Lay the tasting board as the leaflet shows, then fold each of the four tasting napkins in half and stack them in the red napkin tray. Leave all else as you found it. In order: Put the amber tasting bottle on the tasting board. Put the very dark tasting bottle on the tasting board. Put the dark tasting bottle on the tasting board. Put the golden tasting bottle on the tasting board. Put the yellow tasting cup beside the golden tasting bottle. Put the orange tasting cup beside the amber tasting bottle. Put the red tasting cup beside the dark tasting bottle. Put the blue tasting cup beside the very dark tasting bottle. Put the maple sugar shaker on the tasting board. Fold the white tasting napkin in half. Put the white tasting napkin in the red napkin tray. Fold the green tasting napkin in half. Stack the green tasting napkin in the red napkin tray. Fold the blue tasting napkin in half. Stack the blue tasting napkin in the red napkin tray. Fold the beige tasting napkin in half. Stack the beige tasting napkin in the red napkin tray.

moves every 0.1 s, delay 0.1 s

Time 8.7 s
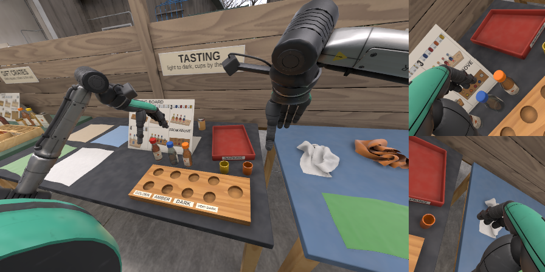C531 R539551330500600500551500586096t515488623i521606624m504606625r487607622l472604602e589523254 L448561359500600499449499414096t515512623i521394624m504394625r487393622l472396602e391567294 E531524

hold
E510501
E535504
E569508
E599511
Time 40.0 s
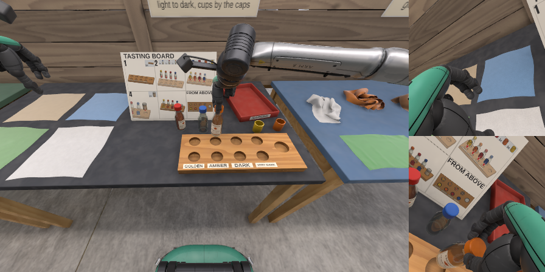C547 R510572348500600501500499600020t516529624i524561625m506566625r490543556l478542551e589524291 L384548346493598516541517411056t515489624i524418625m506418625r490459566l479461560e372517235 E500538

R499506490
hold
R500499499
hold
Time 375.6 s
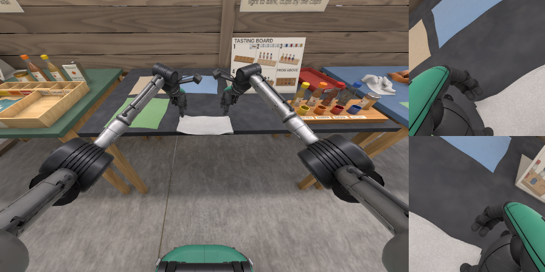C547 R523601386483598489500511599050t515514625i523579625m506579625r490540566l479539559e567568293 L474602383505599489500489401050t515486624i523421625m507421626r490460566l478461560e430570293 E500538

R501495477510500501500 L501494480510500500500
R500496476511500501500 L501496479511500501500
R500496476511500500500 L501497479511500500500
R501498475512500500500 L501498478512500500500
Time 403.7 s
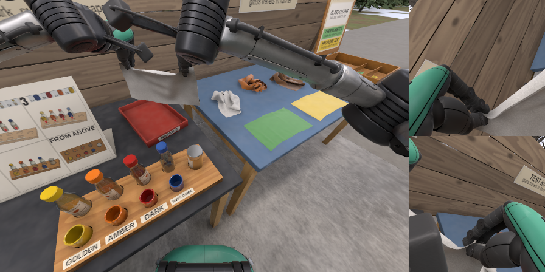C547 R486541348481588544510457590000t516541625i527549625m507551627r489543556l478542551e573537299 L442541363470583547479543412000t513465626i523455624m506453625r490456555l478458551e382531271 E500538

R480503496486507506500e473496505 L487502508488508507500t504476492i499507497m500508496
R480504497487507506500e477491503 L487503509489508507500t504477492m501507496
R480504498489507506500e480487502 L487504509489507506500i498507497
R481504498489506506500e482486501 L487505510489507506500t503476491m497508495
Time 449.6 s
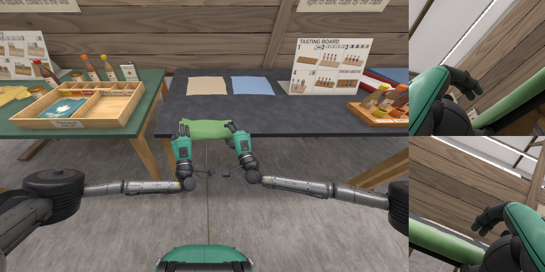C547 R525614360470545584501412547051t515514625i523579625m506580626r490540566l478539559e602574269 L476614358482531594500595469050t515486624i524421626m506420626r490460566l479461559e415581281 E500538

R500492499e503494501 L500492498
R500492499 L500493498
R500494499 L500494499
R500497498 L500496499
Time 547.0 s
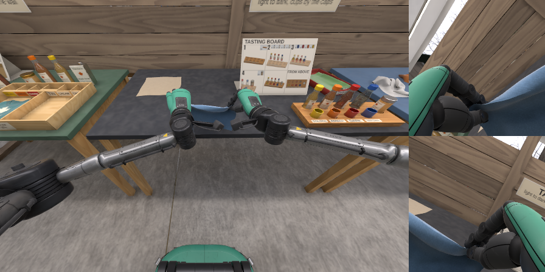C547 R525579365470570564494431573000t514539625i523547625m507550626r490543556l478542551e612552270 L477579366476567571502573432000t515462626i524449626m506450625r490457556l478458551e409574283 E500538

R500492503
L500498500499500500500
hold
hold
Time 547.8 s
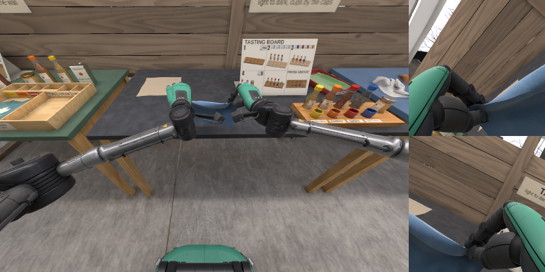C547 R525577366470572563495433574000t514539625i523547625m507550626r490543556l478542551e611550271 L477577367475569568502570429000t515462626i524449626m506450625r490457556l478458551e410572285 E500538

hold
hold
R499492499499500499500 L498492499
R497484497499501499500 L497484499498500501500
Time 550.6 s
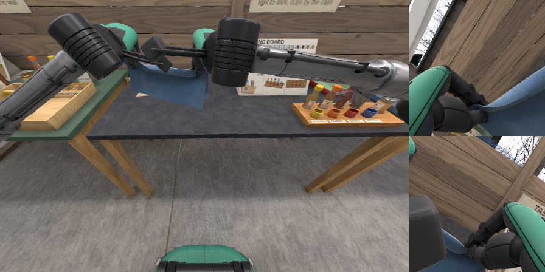C547 R494540351483578560496439579000t514539625i523548625m507550626r490543556l478542551e588530292 L447541360470575560495561421000t515462626i524449626m506450625r490457556l478458551e390555277 E500538

hold
hold
R505503504 L504503503
R510506509500499500500 L509507507
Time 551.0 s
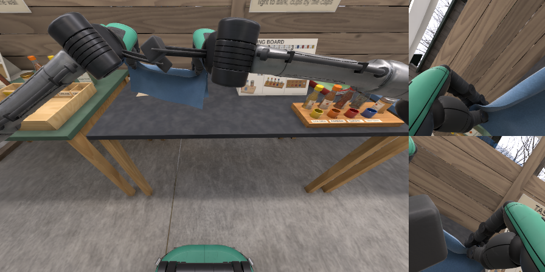C547 R494541351482578560496439579000t514539625i523548625m507550626r490543556l478542551e588530292 L447541360470575560495561421000t515462626i524449626m506450625r490457556l478458551e390555277 E500538

R516511514501499501500 L515511510500500499500
R520513517502499501500 L519512512501500499500
R521515518501498501500 L519514513501499499500e514505511
R520515518501498501500 L518515513502499498500
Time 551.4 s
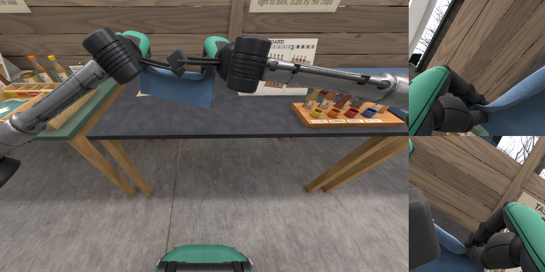C547 R501545357481577560495438578000t514539625i523548625m507550626r490543556l478542551e593533289 L454546365471575560496562421000t515462626i524449626m506450625r490457556l478458551e395557281 E500538

R519516518502498502500e515508489 L518515513
R519516518 L518517513502500498500
R519516519501498501500 L518517513502499498500
R519517519501498502500 L518518512502499499500
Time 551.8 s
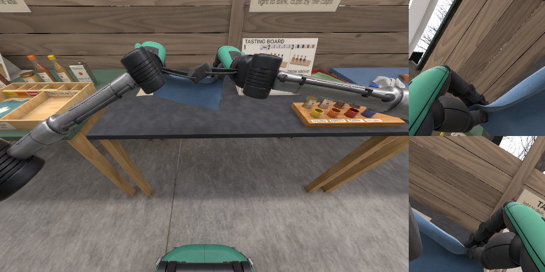C547 R509552365478576561494437577000t514539625i523548625m507550626r490543556l478542551e600537285 L462552371472574562499564423000t515462626i524449626m506450625r490457556l478458551e401560285 E500538

R521519519502498502500 L519519512503500499500
R521520520502498502500 L520520513504500498500
R520520520502497503500 L520521513504499498500e517508506
R520520520 L519522513503499498500e517507505
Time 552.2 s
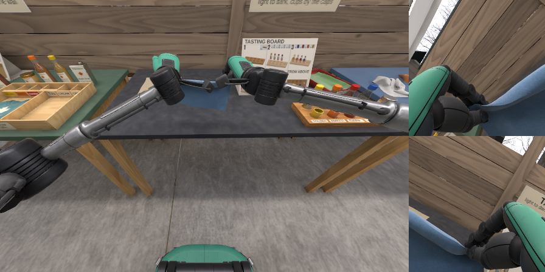C547 R518560374474574562494435575000t514539625i523548625m507550626r490543556l478542551e604542281 L470561376473572564501567426000t515462626i524449626m506450625r490457556l478458551e408565288 E500538

R517520518501498502500 L516521512503499499500e515508503
R514520516501498502500 L513521510503500499500e512508501
R509520512 L508519508502500499500
R505517509 L504517507501500499500
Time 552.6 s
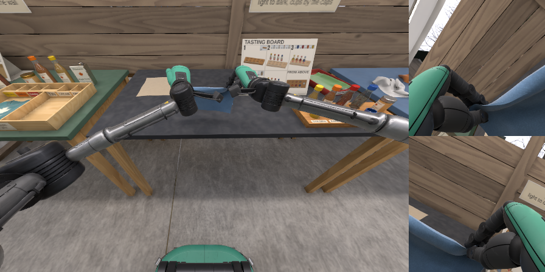C547 R525570382470572562493434574000t514539625i523548625m507550626r490543556l478542551e606546278 L476570381474569567503570429000t515462626i524449626m506450625r490457556l478458551e415568290 E500538

R501516506 L501517506
R500515505 L500516505
R499515504e497506502 L500514504
R500513503e497505502 L500514502
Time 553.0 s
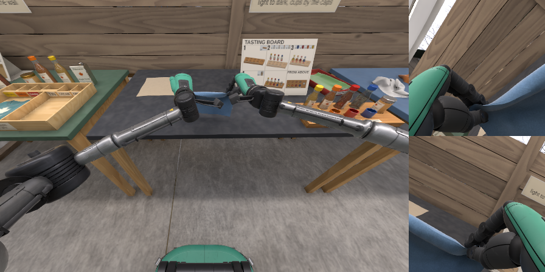C547 R525577384470572562493433574000t514539625i523548625m507550626r490543556l478542551e604551279 L477577384474569567504570429000t515462626i524449626m506450625r490457556l478458551e417571289 E500538

R500511501e498506500 L500511501
R500508500e499505500 L500507501
Re499502500
R500501500 L500502500
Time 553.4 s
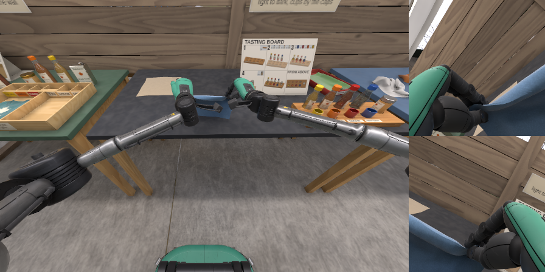C547 R525581385470572562493433574000t514539625i523548625m507550626r490543556l478542551e603552279 L477581384474569567504570429000t515462626i524449626m506450625r490457556l478458551e418572288 E500538

hold
hold
hold
hold
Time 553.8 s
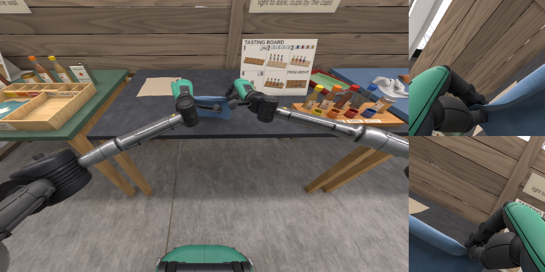C547 R525581385470572562493433574000t514539625i523548625m507550626r490543556l478542551e603553279 L477582385474569567504570429000t515462626i524449626m506450625r490457556l478458551e418573288 E500538

hold
hold
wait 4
R500502499 L500502499
R500505498 L500505498
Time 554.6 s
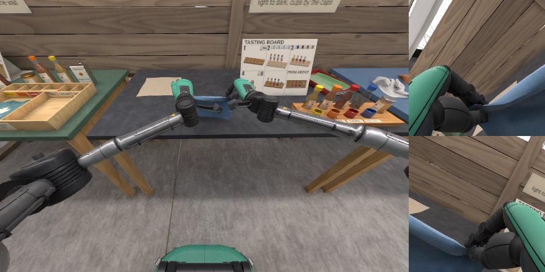C547 R525581385470572562493433574000t514539625i523548625m507550626r490543556l478542551e603553279 L477582385474569567504570429000t515462626i524449626m506450625r490457556l478458551e418573288 E500538

R500509497 L500508497
R500510497 L500510496
R500511496 L500511496
R500511495 L500511496
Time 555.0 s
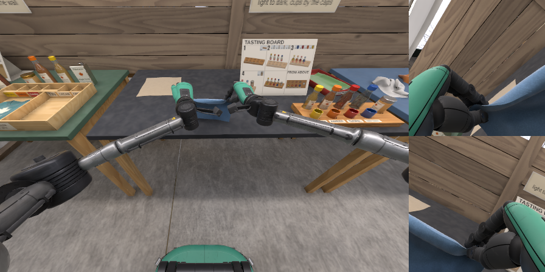C547 R525585384470572562493433574000t514539625i523548625m507550626r490543556l478542551e603555279 L477585384474569567504570429000t515462626i524449626m506450625r490457556l478458551e417574287 E500538

R500510495 L500511495
R500510495 L500510494
R500510494 L500510494
R501510493 L500509494e497502498
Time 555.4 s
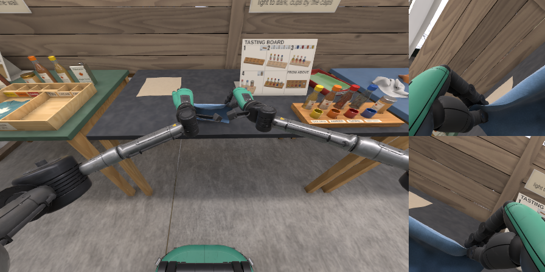C547 R525589382470572562493433574000t514539625i523548625m507550626r490543556l478542551e603558277 L477590381474569567503570429000t515462626i524449626m506450625r490457556l478458551e417576286 E500538

R501509493 L500509493e496501498
R500509492 L499509492
R499508492e502502497 L500509492
R500508492e502502497 L500508492
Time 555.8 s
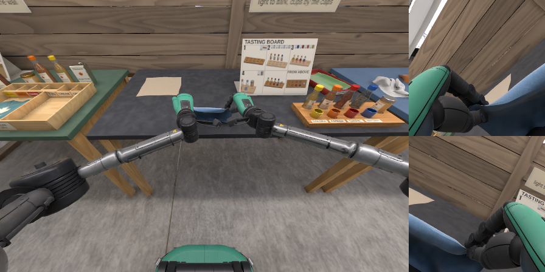C547 R525593379470572562493433574000t514539625i523548625m507550626r490543556l478542551e604560275 L477594378474569567504570429000t515462626i524449626m506450625r490457556l478458551e416577285 E500538

R500506493e502502496 L500506493
R500505494e502502497 L500504494
L500502496
hold
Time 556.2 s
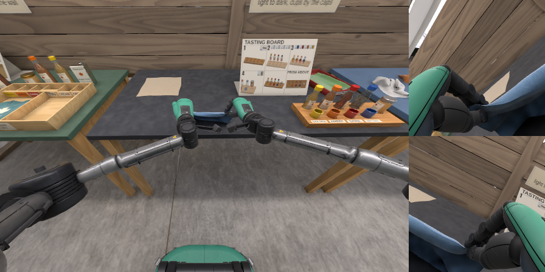C547 R525596376470572562493433574000t514539625i523548625m507550626r490543556l478542551e605561274 L477596376474569568504571429000t515462626i524449626m506450625r490457556l478458551e415578283 E500538

hold
L500500500
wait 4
R500500497501500501500 L500500498
R500500495 L500500496501500500500
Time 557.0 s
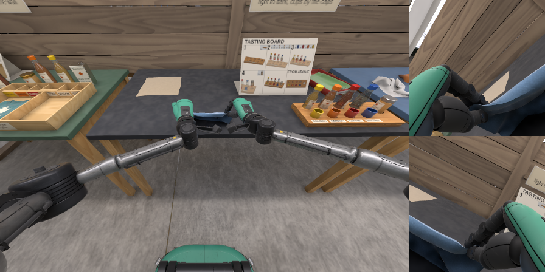C547 R525596376470572562493433574000t514539625i523548625m507550626r490543556l478542551e605561274 L477597375474569567504570429000t515462626i524449626m506450625r490457556l478458551e415579283 E500538

R500501493501500500500 L500500493502500500500
R500501492502500500500 L500501492
R500501491502500500500 L500501491502500500500
R500501491 L500501491
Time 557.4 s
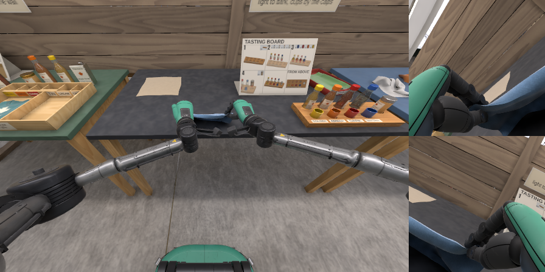C547 R525596373469571564493432573000t514539625i523548625m507550626r490543556l478542551e606562272 L477597373474568569503572430000t515462626i524449626m506450625r490457556l478458551e414579282 E500538

R500501491502500500500 L500501491502500500500
R500501491 L500501491
R500501492501500500500 L500501493501500500500
R500500495501500500500 L500500495501500500500
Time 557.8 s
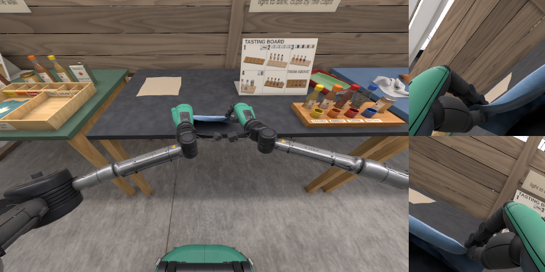C547 R525597369469569565493430571000t514539625i523548625m507550626r490543556l478542551e607563270 L477598369474566570504573432000t515462626i524449626m506450625r490457556l478458551e413581280 E500538

hold
hold
hold
hold
L500500499
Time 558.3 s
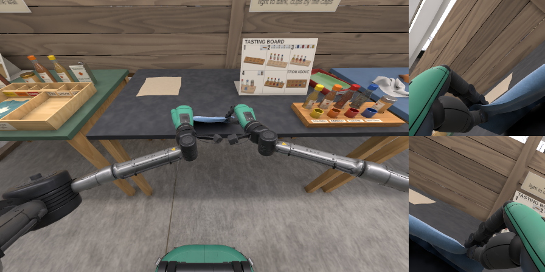C547 R525597368469569566493429571000t514539625i523547625m507550626r490543556l478542551e608563269 L477598368474566571504574433000t515462626i524449626m506450625r490457556l478458551e412581280 E500538

hold
R500499499
R499497499499500500500
R499495498497500500500
R500492498495500500500
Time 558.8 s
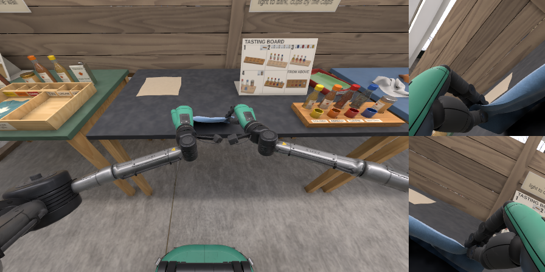C547 R525597368469569566493430571000t514539625i523547625m507550626r490543556l478542551e608563269 L477598368474566571504574433000t515462626i524449626m506450625r490457556l478458551e412581280 E500538

R500490498493500500500
R500490499491500500500
R499490499491500500500
R499490499491499500500
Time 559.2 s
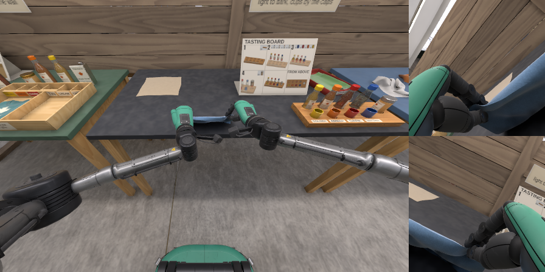C547 R525594367469575559494437577000t514539625i523548625m507550626r490543556l478542551e609559270 L477598368474566571504574433000t515462626i524449626m506450625r490457556l478458551e412581280 E500538

R498490500490499499500
R498491501490500499500e499481508
R499492501490500500500
R500492501490500500500
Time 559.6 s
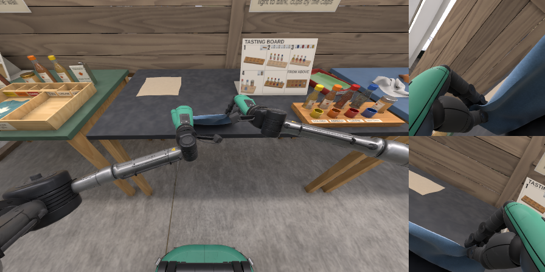C547 R524590367469583547493449585000t514539625i523548625m507550626r490543556l478542551e609552273 L477598368474566571504574433000t515462626i525449626m506450625r490457556l478458551e412581280 E500538

R499492501490500500500
R499493501491500500500
R500495501492500500500
R500497501495500499500
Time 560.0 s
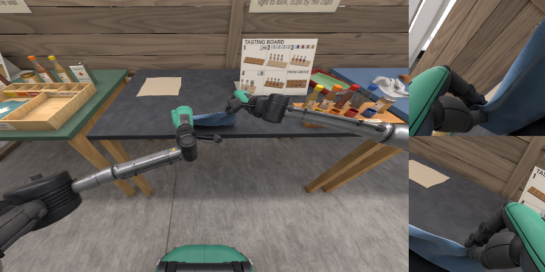C547 R524588367469588535493461592000t514539625i524548625m507550626r490543556l478542551e608546276 L477598368474566571504574433000t515462626i525449626m506450625r490457556l478458551e412581280 E500538

R500498500
R500499500499500500500
hold
hold
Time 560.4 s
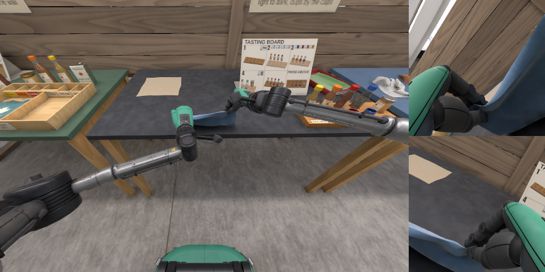C547 R524587367469590531493466594000t514539625i524548625m507550626r490543556l478542551e608545277 L477598368474566571504574433000t515462626i525449626m506450625r490457556l478458551e412581280 E500538

hold
hold
hold
hold
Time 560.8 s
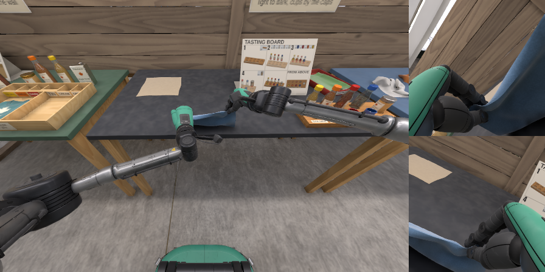C547 R524587367469590531493466594000t514539625i524548625m507550626r490543556l478542551e607545277 L477598368474566571504574433000t515462626i525449626m506450625r490457556l478458551e412581280 E500538

hold
hold
R500495501 L499494501499500500500
R501491503 L500487503497500500500
R501487506 L500481505494500500500
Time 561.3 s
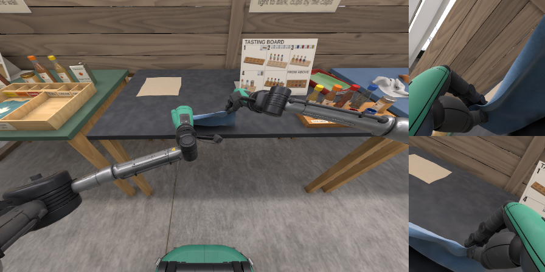C547 R524586367469590530493466594000t514539625i524548625m507550626r490543556l478542551e607545277 L477597368474566570503573432000t515462626i525449626m506450625r490457556l478458551e412581280 E500538

R501487509 L500480507493500500500e501489510
R501489512 L500484510494500500500e502489510
R501494514 L500489513495500500500
R500496519 L500493518495500500500
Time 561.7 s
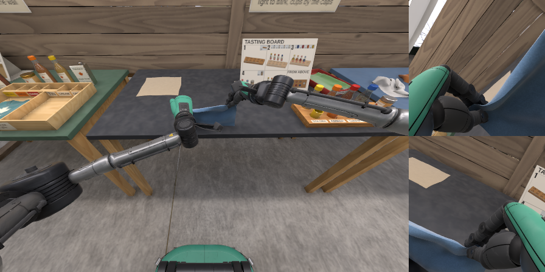C547 R525582371469590530493466594000t514539625i524548625m507550626r490543556l478542551e606543278 L477590371474572564504567426000t515462626i525449626m506450625r490457556l478458551e413577283 E500538

R500497523499500500500e488494512 L500495523494500500500
R500498525 L500496526495500500500
R500498525499500500500 L500497526496500500500
R500499521499500500500 L500498521497500500500
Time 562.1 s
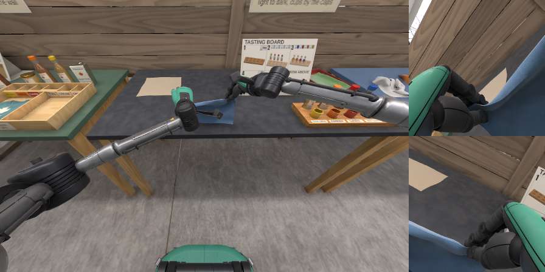C547 R525581380469591529493467594000t514539625i524548625m507550626r490543556l478542551e602541283 L477588380474577558504561421000t515462626i524449626m506450625r490457556l478458551e417574287 E500538

R500499515499500500500 L500498515498500500500
R500501505 L500501506
R500503497 L500503498
R500507491 L500507491501500500500
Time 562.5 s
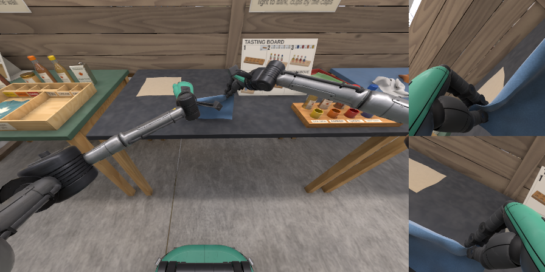C547 R525581387469591527493469595000t514539625i524548625m507550626r490543556l478542551e598540286 L477588386474579555504558419000t515462626i524449626m506450625r490457556l478458551e421572289 E500538

R500510488 L500510488502500500500
R500512486 L500514486e492506494
R500512485 L500514485502500500500e492505493
R500511485 L500512485502500500500
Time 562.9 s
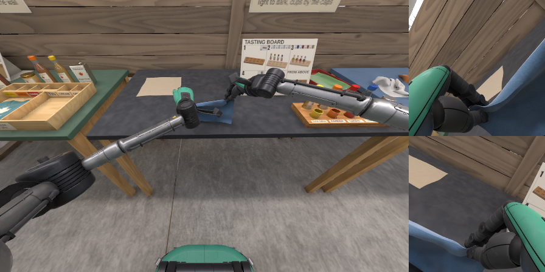C547 R525585382469591528493468595000t514539625i524548625m507550626r490543556l478542551e600543284 L477592382474578557504560420000t515462626i524449626m506450625r490457556l478458551e419575287 E500538

R500508486 L500510485502500500500
R500507487 L500508486502500500500
R501505488 L500507487502500500500
R500505487 L500506488503500500500
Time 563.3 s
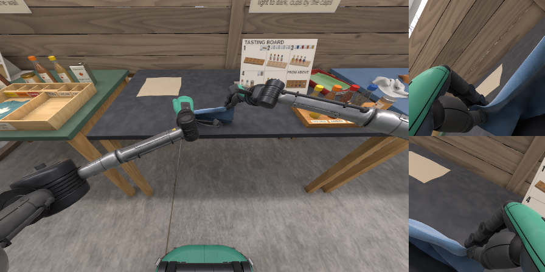C547 R525589376469591528493468595000t514539625i524548625m507550626r490543556l478542551e603545281 L477597376474576560503562422000t515462626i524449626m506450625r490457556l478458551e416578284 E500538

R500505487499500500500e506498495 L500506488503500500500
R500503490 L500504489503500500500
R500501493 L499503492502500500500
R500500496 L500502496501500500500
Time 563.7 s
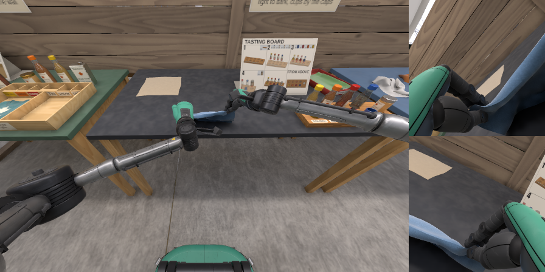C547 R525590371469591528493469595000t514539625i524548625m507550626r490543556l478542551e605545279 L477599371474573563503566425000t515462626i524449626m506450625r490457556l478458551e414580282 E500538

R500500498
hold
hold
hold
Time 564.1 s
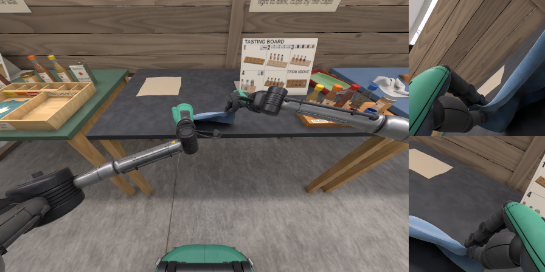C547 R525591370469591527493469595000t514539625i524548625m507550626r490543556l478542551e606545279 L477600370474573564503567425000t515462626i525449626m506450625r490457556l478458551e414580281 E500538

hold
R500493502 L500492502
R500486505 L500485505499500500500
R500481508 L500479508498500500500e501489508
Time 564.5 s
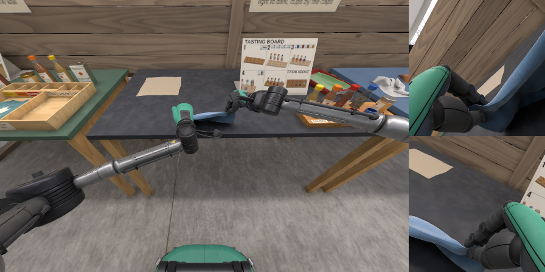C547 R525590370469591527493469595000t514539625i524548625m507550626r490543556l478542551e606544279 L477598370474573564503566425000t515462626i524449626m506450625r490457556l478458551e414580281 E500538

R500480511 L500477511498500500500e502488510
R500483514 L499481515498500500500e504490509
R499490517 L499490517498500500500e506493508
R500495523 L500494523498500500500
